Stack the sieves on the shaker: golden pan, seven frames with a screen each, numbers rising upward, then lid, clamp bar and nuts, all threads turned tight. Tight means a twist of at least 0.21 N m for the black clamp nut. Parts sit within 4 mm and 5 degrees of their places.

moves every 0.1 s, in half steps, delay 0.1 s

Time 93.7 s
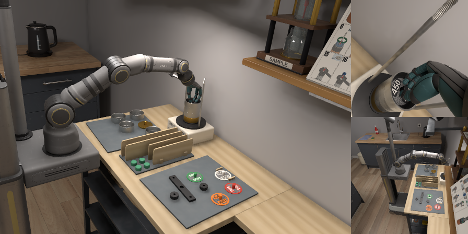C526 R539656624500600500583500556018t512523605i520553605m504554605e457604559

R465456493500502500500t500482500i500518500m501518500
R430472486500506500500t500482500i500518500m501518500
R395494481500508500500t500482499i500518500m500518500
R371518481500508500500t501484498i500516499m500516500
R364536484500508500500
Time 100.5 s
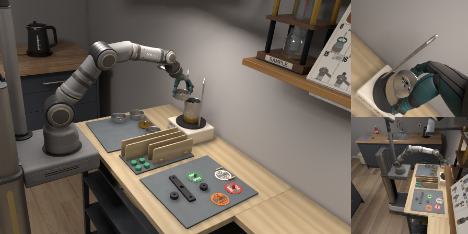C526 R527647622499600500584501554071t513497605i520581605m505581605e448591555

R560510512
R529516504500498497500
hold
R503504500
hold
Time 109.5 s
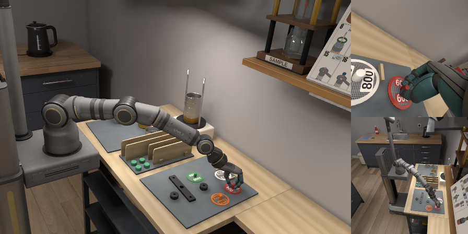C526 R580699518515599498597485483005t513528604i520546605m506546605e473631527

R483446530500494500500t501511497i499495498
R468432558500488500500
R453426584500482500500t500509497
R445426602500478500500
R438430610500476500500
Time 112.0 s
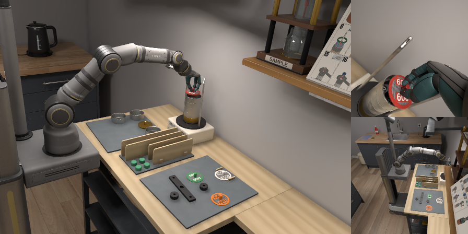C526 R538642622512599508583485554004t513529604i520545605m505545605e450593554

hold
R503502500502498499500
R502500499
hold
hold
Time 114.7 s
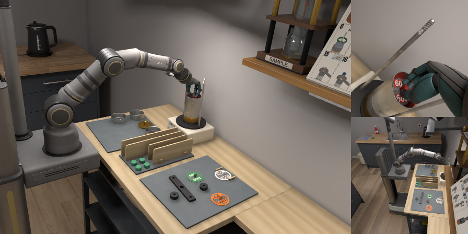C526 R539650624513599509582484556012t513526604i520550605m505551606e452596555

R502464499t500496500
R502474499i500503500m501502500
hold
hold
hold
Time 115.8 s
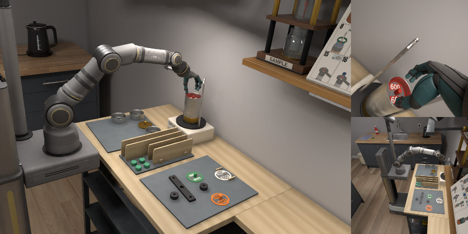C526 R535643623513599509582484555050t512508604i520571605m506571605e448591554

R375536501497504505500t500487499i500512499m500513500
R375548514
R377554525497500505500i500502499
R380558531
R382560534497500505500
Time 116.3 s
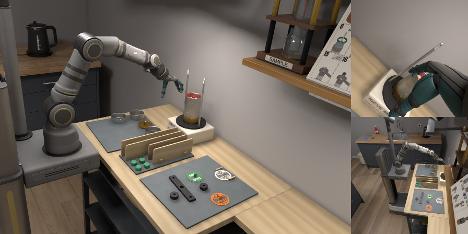C526 R510650624511599507584487553081t512490603i520588605m506589605e432581553

R381562535497500505500
R382562537
R382562537498500504500
R383562536498500504500e475502523
R383562536497500505500
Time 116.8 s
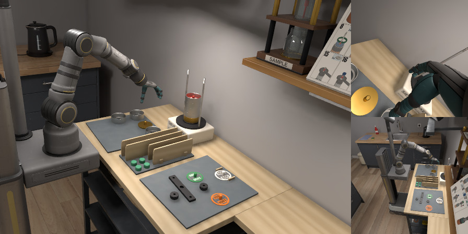C526 R485663632508600505584491553081t512490603i520589604m506589605e422580557

R383562536
R385562537498500504500
R386564536498500504500
R391568535500500506500
R400570530498500504500
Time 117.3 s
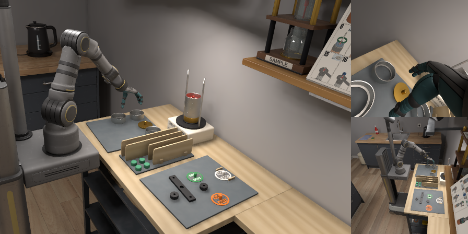C526 R461676639505600503584494554081t512490603i520589604m506589605e418582564

R427564522498500504500
R456552513
R481532506
hold
hold
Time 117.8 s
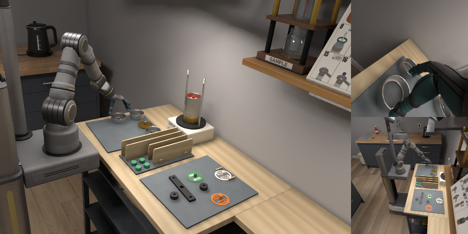C526 R446689644503600502584496554081t512490603i520589604m506589605e415587573

hold
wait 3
R504498499
hold
hold
hold
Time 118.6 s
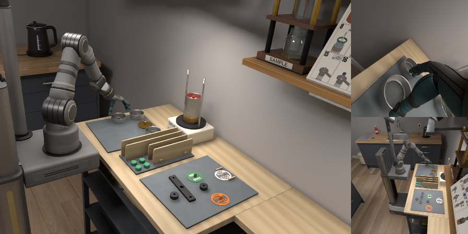C526 R446689644503600502584496554081t512490603i520589604m506589605e415587573

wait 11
R502516499
R502532499
R502544499
R503546497
R503532497
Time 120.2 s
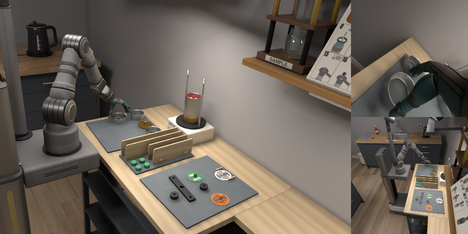C526 R446694644503600502584496554081t512490603i520589604m506590605e415589576

R500518497
hold
hold
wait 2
Rt500507501i500492501m500497500
Rt500509501i500490501m500495500
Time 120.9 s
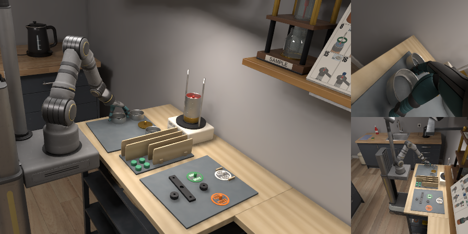C526 R446698644503600502584496554081t512490603i520589604m506590605e414591578

Ri500491501m500495500
Rt500500501i500498501m500495500
Rm500495500
Rm500495500
Ri499499500m500499500
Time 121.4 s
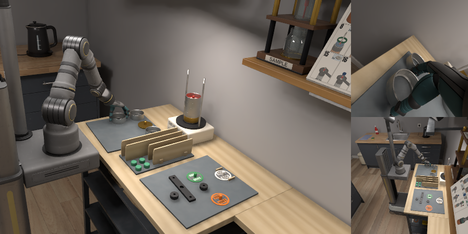C526 R446698644503600502584496554076t512494604i521583605m506582605e414591578

Rt500510502i499495501m500497500
Rt500519502i499491501m500493500
Rt501525502i499488501m500489500
R503496500t501521502
R503482500t501520501i499487501m500488499
R506464498
R518444493t500520501
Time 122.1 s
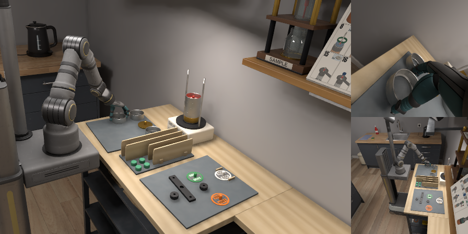C526 R446697644503600502584497554071t512497605i520581605m506581605e415590578

R535430489
R564420480
R589418472
R609420465500502500500
R615422463
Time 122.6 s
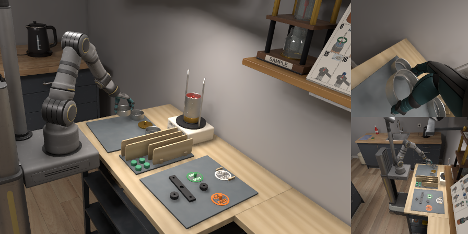C526 R455683641503600502584497554071t512497605i520581605m506581605e417584568

R618424463500502500500
R618424463500502500500
R620426462
R620426462
R620426462500502500500
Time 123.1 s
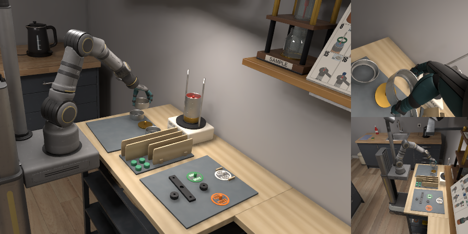C526 R479668634503600502585497552071t512497605i520581605m506581605e423581559

R620426462
R620426462
R620426462
R619428465500502497500
R622430468
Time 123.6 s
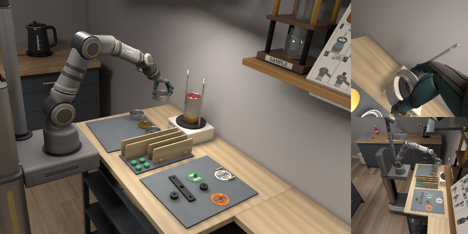C526 R503652626502600502586497551071t512497605i520581605m506581605e431582554

R625438478499500498500
R629446488500498500500
R626464501500496500500
R614480511
R580502511
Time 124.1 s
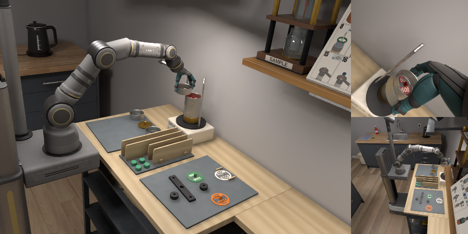C526 R529640622502600501586497552071t512497605i520581605m506581605e446591556

R545516509
R518514506
hold
hold
hold
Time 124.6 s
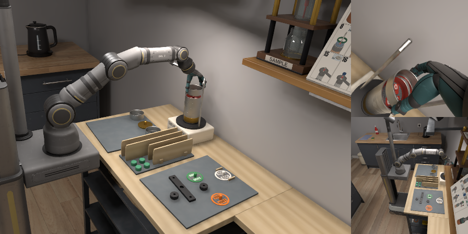C526 R540642624503600502585497552071t512497605i520581605m506581605e455601560

hold
hold
hold
R499500498500498500500
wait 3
R497500497
R496504495
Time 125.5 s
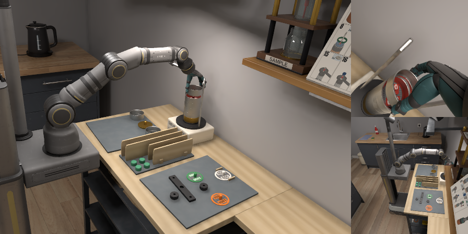C526 R539642624503600502585497553071t512497605i520581605m506581605e454601560

R496512495
R497518497
R502518499
R503514500t500520501i500488501m499489500
R504508502
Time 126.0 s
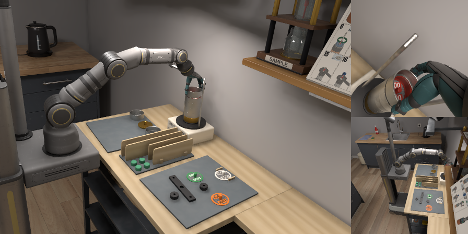C526 R539645623503600502585497553071t512497605i520581605m506581605e454600559

hold
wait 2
Rt500515501i500492501m500492500
Rt500505501i500497501m500497500
R500496497t500499500i500501500m500501500
Rt500499500i500501500m500501500
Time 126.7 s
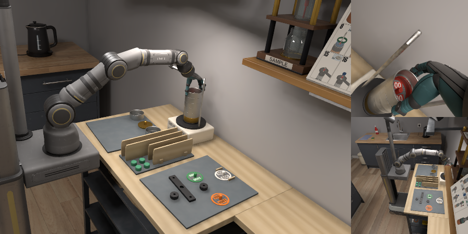C526 R539646624503600502585497553073t511496604i521581605m505581605e454600560

Rt500499500i500502500m500502500
R500496500t500499500i500502500m500502500
R500488500t500496499i499503500m500507500
R500476500t501496499i499504500
R500466500i499504499m500505500
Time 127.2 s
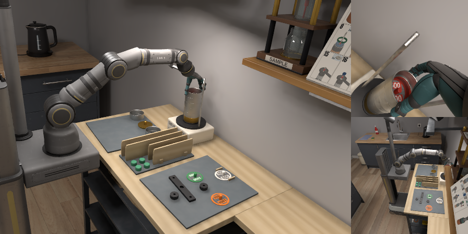C526 R539645624503600502585496553081t511492604i520585605m505587605e454600560

R500460500i500503499
R500468500
hold
hold
hold
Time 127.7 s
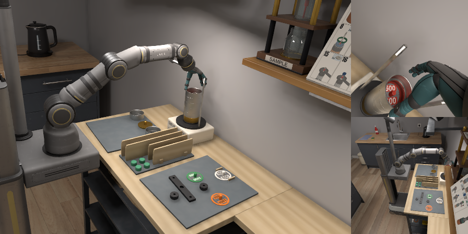C526 R539639624503600502585497553081t512490603i520589604m505590605e454601560

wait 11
R494492490t500508501i500493501m500497500
R485486476t500513501i500487501m500491500
R465486449t500515501i500485501m500488500
R447496422t500513500i500487500m500488500
R446512399500502500500t500512500i500488500m500488500
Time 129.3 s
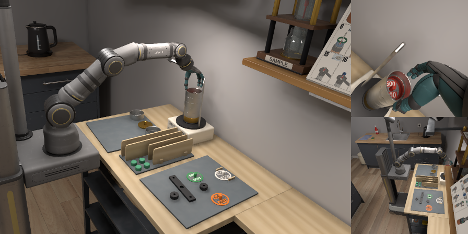C526 R536637619503600502585496553061t512504605i520575605m505580605e452596557

R460526387500504500500t500512500i500489500m500488500
R493544386501506502500t500506500i500495500m500488500
R524558388501508502500t500504500i500496500m500495500
R547566395498508501500t500502500m500495500
R561570399498508501500t501504499i500497499m500498499
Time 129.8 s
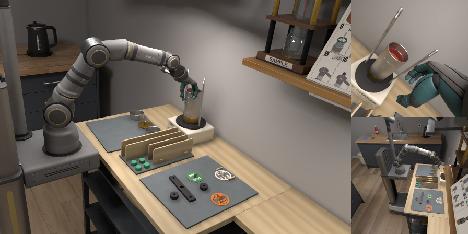C526 R532644597504600503586495550036t512515605i520563605m505565605e441584544

R566570402500508500500t500501500i500499500m500498500e546528464
R568570403500510500500t500504499i500497499m500497499e551534462
R568570403500510500500t501510498i499495499m500494499
R568570403500510500500t500499500i500501500m501500500
R569570405500510500500m500502501
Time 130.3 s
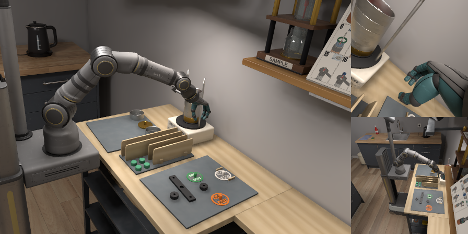C526 R546659576503600502590496544023t513523603i520558604m505559604e450590537

R569570405500510497500
R569570405500510497500
R568572403500508497500
R566572405500508500500
R566574405500510500500
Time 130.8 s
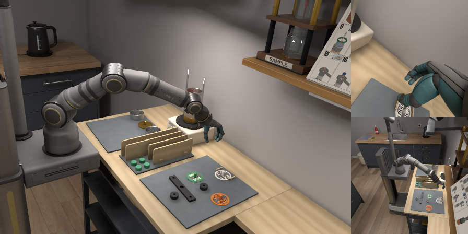C526 R560674556504600502592495538032t513517604i520562605m505562605e461602529

R563574410500510500500
R555576419499508498500
R540568442499506498500
R524554464
R513532484
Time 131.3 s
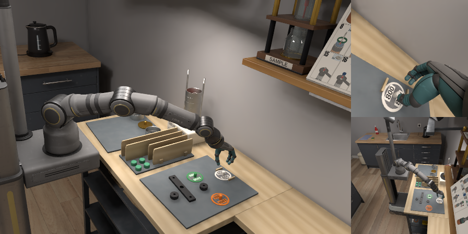C526 R571689540504600502594496533032t513517604i520562605m505562605e470621524

hold
hold
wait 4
R500500503
hold
hold
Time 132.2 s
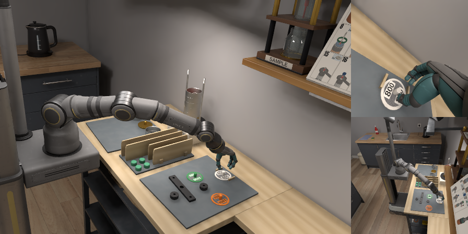C526 R572692539504600502594495533032t513517604i520562605m505562605e471625524

hold
R499512498t500503501i500498501m500497500
R499526498502500499500t500505501i500496501m500495500
R499538498t500505500i500495500m500495500
R498540501t500506500i500493500m500495500
R498528501t500506500i500494500m500495500
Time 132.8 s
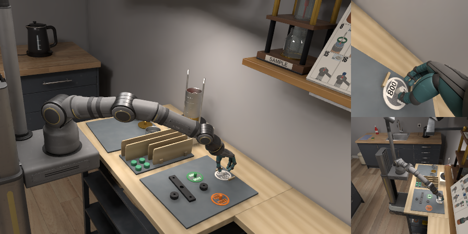C526 R572695539505600502594495533024t513521605i520558606m505558605e471627524

Ri500494500m500494500
R500504500t500505500i500493500m500494500
Rt500506500i500494500m500494500
Rt500506500i500493500m500494500
Rt500503499i500493499m500494499
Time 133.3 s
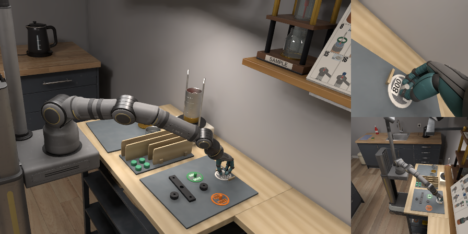C526 R572699539505600502594495533008t513528605i520549606m505549606e472629524

Rt500504499i499497499m500498499
Rt501509497i499497498m500497498
Rt501514495i498496498m500496497
R500496500i498495498m500495497
R500482500i498494498
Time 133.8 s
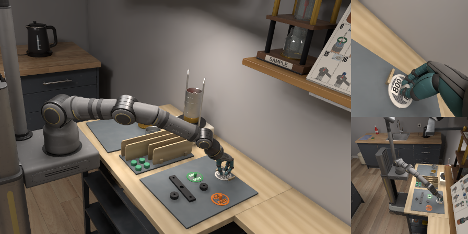C526 R572699539505600502594495533004t513530605i521547606m505547606e472629524

R498464501
R490442513
R480426530500498500500
R464416557500494500500
R451412578500492500500
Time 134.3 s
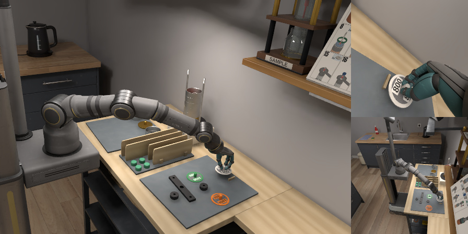C526 R571691540505600502594494533004t513531604i520547606m506548605e470622524

R440412593498490501500
R436412598498490501500
R435414602500490500500
R435416602501490502500
R435416602501490502500
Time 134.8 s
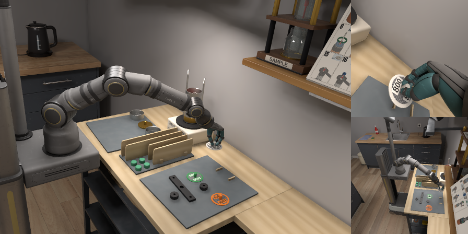C526 R560673559505600502592494539004t513531604i520547606m506548605e462602530

R436416601501488502500
R436416601500488500500
R436416601500490500500
R436418604500490500500
R436418604500490500500
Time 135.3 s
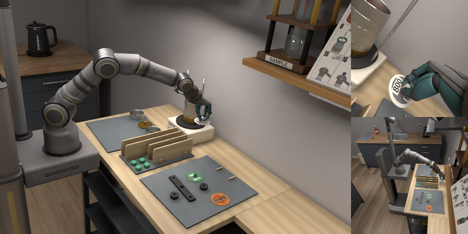C526 R546656580505600503589494546004t513531604i520547606m506548605e451590538

R437418605501490502500
R444418607501490502500
R461426614500490500500
R483440622500490500500
R514462622500492500500
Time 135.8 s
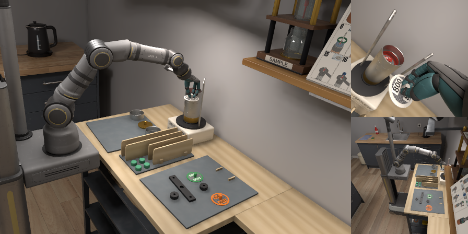C526 R534639602505600503585494552004t513531604i520547606m506548605e444586546

R535482612500494500500
R536506580
R526520546500498500500
R513518518
hold
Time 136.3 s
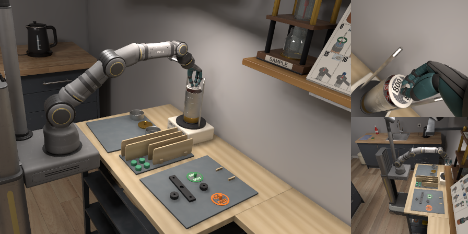C526 R538636623504600503583495556004t513531604i520547606m506548605e453598559

hold
R502500499
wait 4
R500498497
hold
hold
R500500497t501510497m499494497
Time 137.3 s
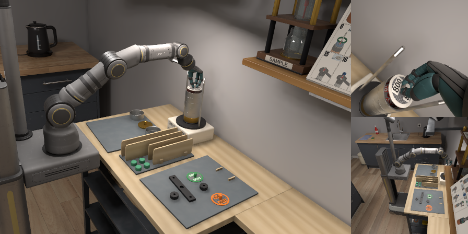C526 R539637623504600503583495556004t513531604i520547606m506548605e454599559

hold
hold
hold
R500506500
R498512501
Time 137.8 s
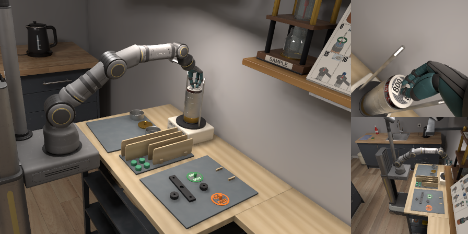C526 R539637623504600503583495556004t513531605i520547606m505547605e454599559

R498520501
R498526501
R500532500
R502530499
R502528499
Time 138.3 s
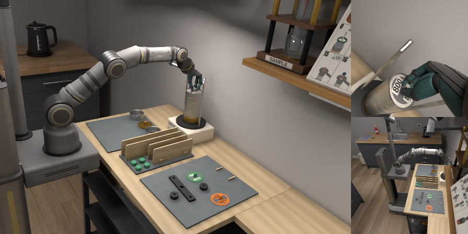C526 R539642624504600503583495556004t513531605i520547606m505547605e454599559

R503520500
hold
hold
R500502500
hold
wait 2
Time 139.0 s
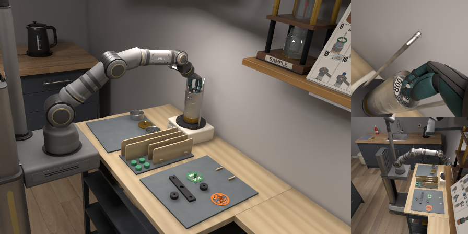C526 R539645624504600503583495556004t513531605i520547606m505547605e454599559

R502500499t500506498i500497499m500497499
R502498499t501500500i500500501m500499500
Rt500499500i500501500m500501500
R500498500t500498500i499502500m500502500
R500494500t500498500i500503500m500503500
R500488500t500498500i500503500m500503500
R500474497t500493500i500510500m500508500
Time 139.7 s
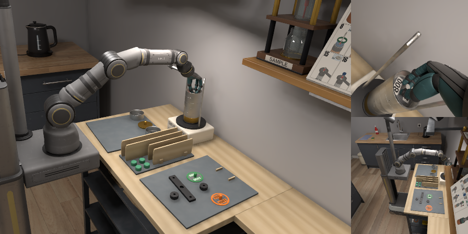C526 R539645624504600503583495556009t513528605i520550607m505550605e454599559

R497462497t500488500i500513499m500513500
R485454494500502500500t500484500i500516499m500517500
R466456494502504499500t500482500i500517499m500518500
R428474490502508499500t500481500i500518500m500518500
R396494483502512499500t500481500i500518500m500518500
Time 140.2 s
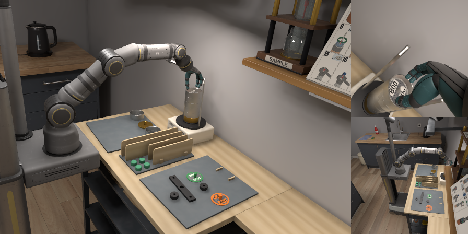C526 R536638623505600503584494555049t513509605i520570606m505571606e452597558

R380518479500514500500t500484498i500514499m500516500
R380542476500516500500t500490498
R396574476500518500500i500505499
R413600477500520500500
R427618478500520500500
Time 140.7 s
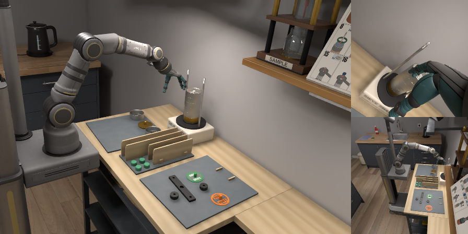C526 R513645619507600504589493545081t513490603i520589604m505589606e433582552

R435626479500520500500e477498517
R439630478500520500500
R439630478500520500500
R442628481502518499500
R449622483502518499500
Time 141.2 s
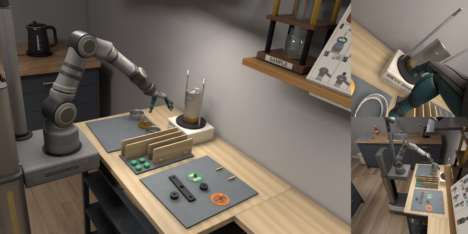C526 R500671615508600502595492532081t513490603i520588605m505590606e427581556

R464602488
R479574491500508500500
R492542496
hold
hold
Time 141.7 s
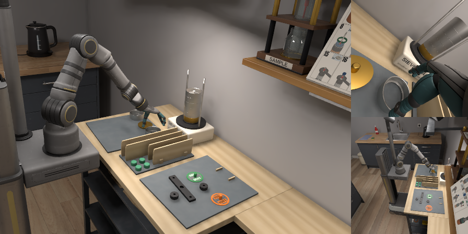C526 R493688613508600502596492525081t513490603i520588605m505590606e425586568

hold
R502500499
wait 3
R503516497
R503534497
R503548497
R502550499
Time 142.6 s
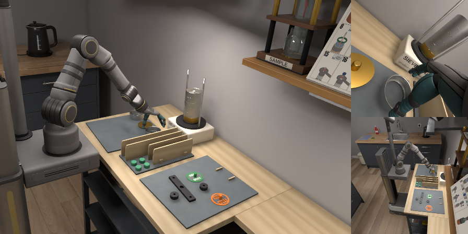C526 R493691613508600502596491525081t513490603i520588605m505590606e425587570

R502536499
hold
hold
hold
R500500500
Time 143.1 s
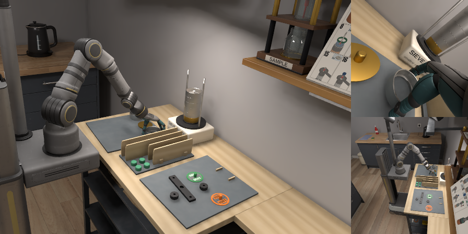C526 R494698613508600502596491525081t513489603i520588605m505590606e427591574

Ri500502499
Ri500499500m500495500
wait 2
Rm500496500
Rm500496500
Rm500496500
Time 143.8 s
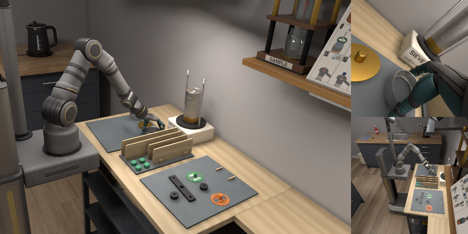C526 R494698613508600502596491525081t513488603i520586605m505584606e427591574

Rm500496500
Rm500496500
Rm500496500
Rm501500500
Rt500510503i500498501m500497500
Rt500519504i500494501m500493499
Rt500524504i499491502m500490499
